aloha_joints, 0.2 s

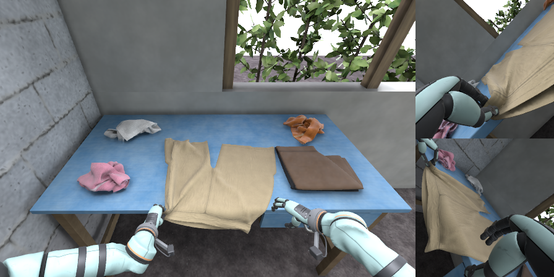R joints 6 46 -21 105 65 -38 -4, 456 -240 882, 28 19 -94, 78 53 34, 46, tips 12 10 105, 18 69 105, 3 69 105. L joints 38 42 -79 93 -11 -71 128, 498 166 822, 50 0 -87, -87 1 -50, 0, tips 21 -38 103, 17 -52 107, 4 -38 101. Torso joints 337. Base. Head 0 35. Camera 102 -1 1480, 79 0 -62, 0 -100 0
[0.669, 0.731, -1.384, 1.628, -0.189, -1.231, 2.231, 0.00, 0.021, -0.038, 0.103, 0.017, -0.052, 0.107, 0.004, -0.038, 0.101, 0.111, 0.794, -0.366, 1.828, 1.127, -0.668, -0.062, 0.57, 0.012, 0.010, 0.105, 0.018, 0.069, 0.105, 0.003, 0.069, 0.105, 0.337, 0.000, 0.000, 0.000, -0.001, 0.619]

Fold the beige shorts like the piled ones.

[0.665, 0.734, -1.385, 1.628, -0.193, -1.229, 2.234, 0.13, 0.010, -0.025, 0.104, 0.018, -0.051, 0.104, 0.003, -0.055, 0.106, 0.111, 0.794, -0.366, 1.828, 1.126, -0.668, -0.062, 0.58, 0.013, 0.011, 0.105, 0.018, 0.069, 0.105, 0.003, 0.068, 0.105, 0.337, 0.000, 0.000, 0.000, -0.002, 0.619]
